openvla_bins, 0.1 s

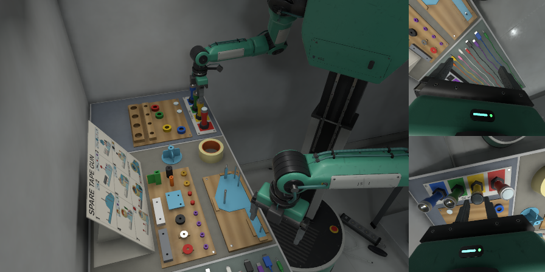R -21 -192 1432, 0 75 66, 27 63 -73, 35. L 180 232 764, 0 75 66, 82 37 -42, 110. Base. Camera 929, 1 -75 -66

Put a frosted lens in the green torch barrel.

116 126 132 128 128 128 88 128 128 128 128 128 128 255 128 128 128
